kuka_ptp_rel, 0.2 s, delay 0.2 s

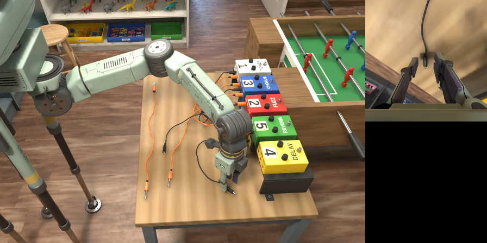R joints -16 101 91 83 -100 -87 -21, 759 -263 43, 4 -4 -100, 72 69 0, 35. Torso joints 612. Base. Camera 583 -745 843, 5 68 -73, 100 -8 0

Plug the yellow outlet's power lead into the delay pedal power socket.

PTP_REL {A1 0.07, A2 0.02, A3 1.19, A4 0.13, A5 -0.16, A6 1.17, A7 -0.01}
GRIP(19.4)
